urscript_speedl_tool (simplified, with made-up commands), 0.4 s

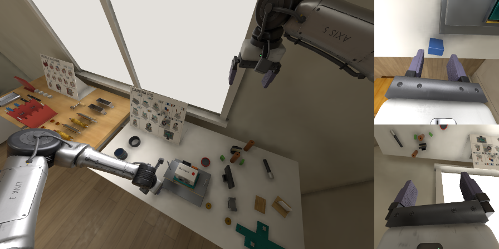R 193 231 349, 0 100 0, -99 0 16, 94. L -164 677 127, 0 100 -1, 83 -1 -55, 52. Base. Camera 779, 0 80 60, 100 0 0

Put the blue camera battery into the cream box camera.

right: speedl(in_tool([0.000, 0.000, 0.000, 0.00, 0.00, 0.00]), a=5)
right: rq_move(0)
left: speedl(in_tool([-0.002, 0.002, 0.046, 0.01, 0.01, 0.00]), a=5)
left: rq_move(115)
set_base([0.000, 0.000, 0.000])
